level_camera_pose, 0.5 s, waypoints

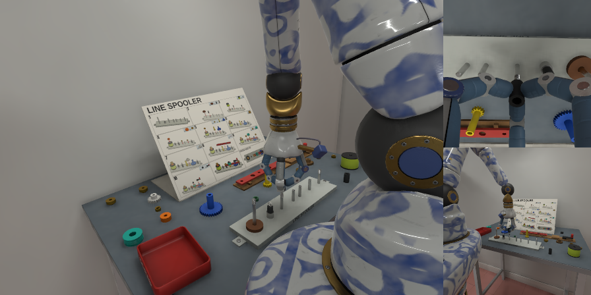R 125 309 532, -1 100 0, -98 -1 -20, 11, tips 0 -14 132, 12 7 131, -11 6 131. Base. Camera 1185, -3 35 94, 100 8 0
R531577383499600500402499480011t500500500i500500500m500500500 B500500500

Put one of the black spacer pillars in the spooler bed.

R531579383500600501402500480000t500505497i493496496m507496496
